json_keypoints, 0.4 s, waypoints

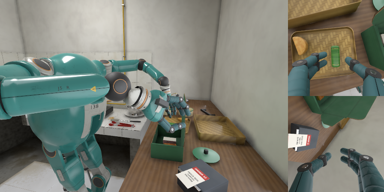R 589 -201 268, 68 55 -48, 11 57 81, 22, tips 0 -20 146, 12 19 147, -12 19 147. L 509 306 95, 29 -9 -95, -25 -97 1, 45, tips 0 32 145, 12 -31 146, -12 -31 147. Base. Camera 596 -640 436, -28 93 -22, 96 29 0
{"right": {"points": [507.9, -267.2, 326.0, 587.0, -212.6, 251.2, 591.5, -188.6, 285.2], "thumb": [0.0, -20.2, 146.0], "index": [11.5, 18.7, 146.9], "middle": [-11.5, 18.7, 146.9]}, "left": {"points": [473.5, 316.6, 209.5, 500.2, 274.8, 95.5, 516.8, 337.9, 94.9], "thumb": [0.0, 31.9, 145.1], "index": [11.5, -30.6, 146.5], "middle": [-11.5, -30.5, 146.7]}, "base": [0.0, 0.0, 0.000]}

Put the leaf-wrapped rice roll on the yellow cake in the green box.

{"right": {"points": [508.0, -267.3, 326.0, 587.1, -212.6, 251.3, 591.6, -188.8, 285.0], "index": [11.5, 19.1, 147.0], "middle": [-11.5, 19.1, 147.0]}, "left": {"points": [471.5, 314.0, 140.6, 501.8, 273.8, 26.6, 514.1, 339.8, 26.4], "thumb": [0.0, 32.5, 145.1], "index": [11.5, -31.2, 146.5], "middle": [-11.5, -31.2, 146.7]}, "base": [-0.2, 0.1, 0.000]}
